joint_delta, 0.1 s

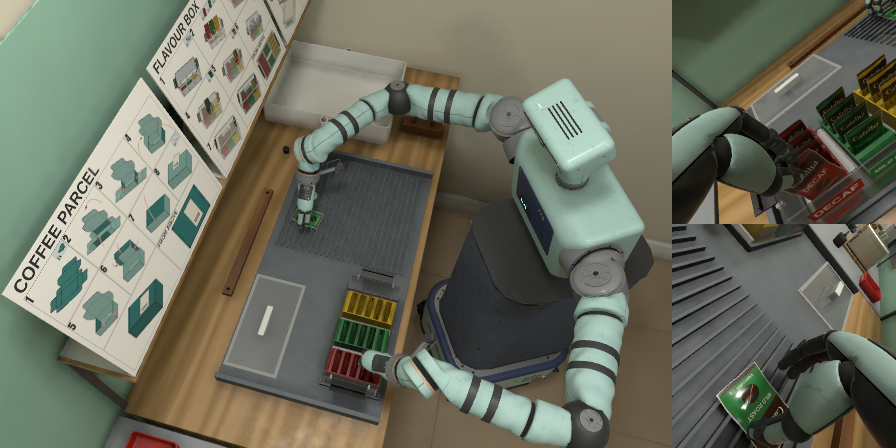R joints 74 57 -56 72 119 -74 -18, 633 -233 47, -5 -9 -99, 47 88 -10, 57, tips 13 5 104, 18 74 106, 3 74 105. L joints 79 79 -61 100 112 -59 28, 582 239 141, -11 -17 -98, -88 48 1, 0, tips 13 -32 105, 19 -43 105, 4 -43 105. Torso joints 153. Base. Camera 781 581 1343, -14 -50 -85, -97 23 2

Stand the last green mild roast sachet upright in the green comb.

R487498502505486518491499t500500500i500501500m500500500 L466503516500501546446500t502490497i499505498m499503498 B500500500
